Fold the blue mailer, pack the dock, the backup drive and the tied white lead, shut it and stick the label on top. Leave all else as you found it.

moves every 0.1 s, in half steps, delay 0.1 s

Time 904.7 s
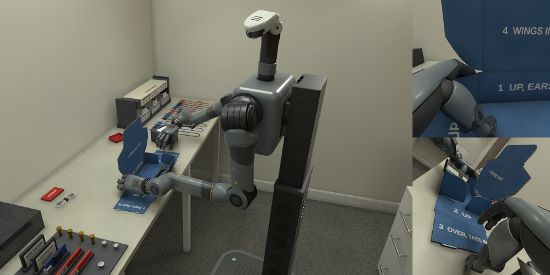C527 R453707636476590464450457425061t517508623i527586624m506586625r484586621e536638631 L422709549471570566594535503060t519490620i527414625m506414624r484414621e537670481

R488508495501500497500
R485508488t499498500
R486508482
R489508483
R491508482
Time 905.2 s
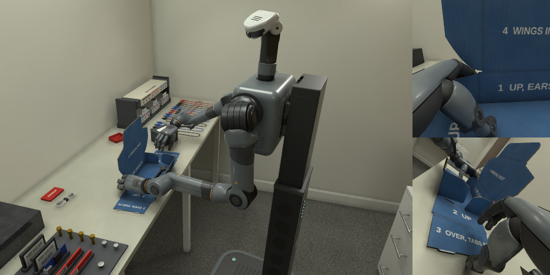C527 R451707634477591465450458424062t516507623i527586624m506586625r484586621e537638631 L422709549472570566594535503060t519490620i527414625m506414624r484414621e537670481

R491508482
R491508482
R491508482t501500500
hold
R495510494
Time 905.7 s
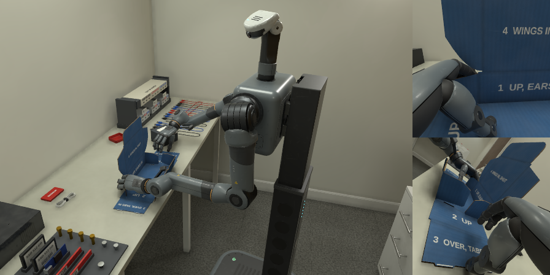C527 R450707629477591466450459424066t515503623i527586624m506586625r484586621e540639633 L422709549471570566594535503060t519490620i527414625m506414624r484414621e537670481

Rt503505501
Rt504506501
Rt504507501
hold
R495508496t505508501
R495500494t505508501
R495486494t505509501
R493472490t505510501e520484526
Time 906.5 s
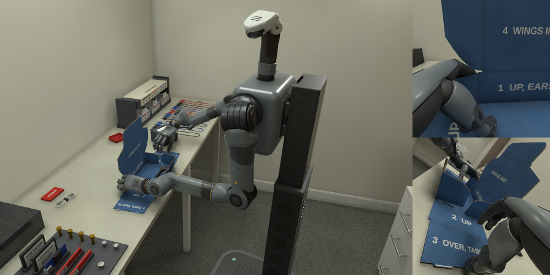C527 R450706629477591466450459424066t516503624i527586624m506586625r484586621e540638634 L422709549472570566594535503060t519490620i527414625m506414624r484414621e537670481

R493464486497500499500t505512501
R491462478
R490464471t505514500
R487468466t505515500
R488478468t506515500
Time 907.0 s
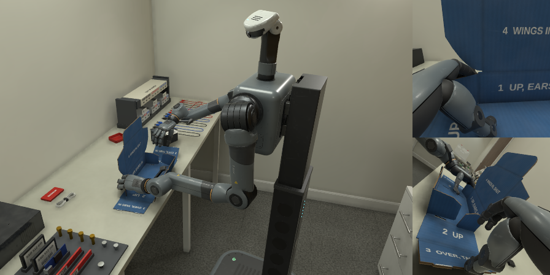C527 R449695626477591466450459423066t516504624i527586624m506586625r484586621e546634640 L422709549472570566594535503060t519490620i527414625m506414624r484414621e537670481

R495504498t505515499
R502530535
R508546555
R508548555t501504500 Li500502501
R503554537t497493501
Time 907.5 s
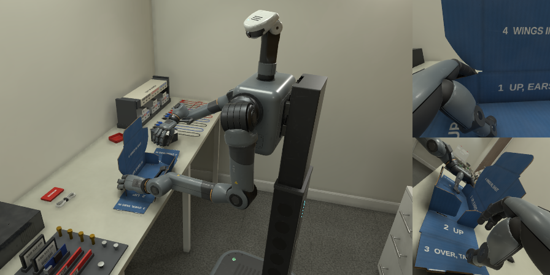C527 R451699631477591465451458424051t521518623i527586624m506586625r484586621e544634640 L422709549472570566594535503060t519490620i527414625m506414624r484414621e537670481

R496554511t496490501
R491538487 L499544498
R487516471t498495500
R486506464 Li500504500
R487500466 Li500505500
